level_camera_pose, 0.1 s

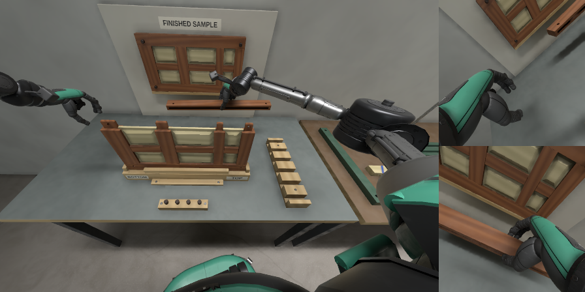R 24 357 615, -27 95 16, -1 -17 98, 34, tips 15 20 124, 23 70 125, 5 69 125, -10 42 56, -22 41 51. L -465 330 455, 3 98 18, -16 19 -97, 46, tips 15 -17 125, 24 -78 125, 6 -78 126, -10 -40 66, -22 -39 60. Base. Head -18 41. Camera 1324, 2 72 69, 100 -3 0
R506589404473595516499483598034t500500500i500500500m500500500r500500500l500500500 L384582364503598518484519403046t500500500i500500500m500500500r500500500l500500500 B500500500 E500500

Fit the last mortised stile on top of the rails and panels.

R505575404473594522498476597020t503534488i498483495m500482493l501500501 L385580364503598518484518403046i500501501
